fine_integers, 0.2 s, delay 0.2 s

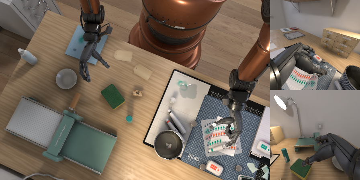R 544 -160 166, 47 69 -55, 88 -43 22, 80, tips 13 -7 104, 18 86 105, 3 86 105, -10 86 102. L 580 345 162, 72 -35 -60, -44 -90 0, 48, tips 12 2 104, 12 -80 105, 5 -37 62, -9 -34 55. Camera 719 72 1087, -18 -8 -98, -40 92 0
54392,-16018,16638,-20417,-14540,-12739,7985,1250,-673,10440,1779,8578,10535,334,8565,10525,-1050,8584,10223,57988,34498,16199,25698,-5931,12902,4767,1232,186,10387,1224,-8013,10454,523,-3669,6242,-862,-3366,5540

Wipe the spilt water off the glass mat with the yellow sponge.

56928,-13046,10843,-20228,-14937,-11721,7966,1263,-679,10454,1776,8573,10537,330,8519,10526,-1056,8588,10219,52679,42773,17403,26310,-4526,13379,4771,1235,208,10380,1202,-8009,10464,524,-3701,6288,-862,-3339,5556
